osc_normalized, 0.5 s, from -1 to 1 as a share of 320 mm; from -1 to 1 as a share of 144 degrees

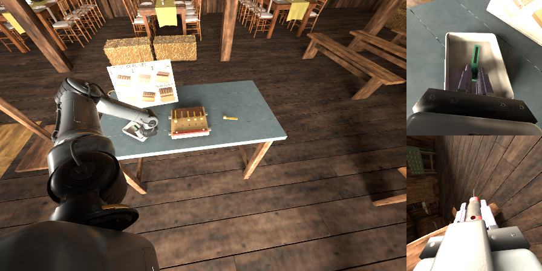R 115 -715 164, 12 -75 -65, -35 58 -74, 32. L 82 779 24, -29 71 -64, 92 38 0, 15. Head 64 53. Camera 192 67 750, 26 55 -80, 90 -43 0

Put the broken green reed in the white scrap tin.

[0.000, 0.000, 0.000, 0.000, 0.000, 0.000, 0.99, -0.002, -0.002, 0.000, 0.000, 0.000, 0.000, 0.44, 0.000, 0.000]
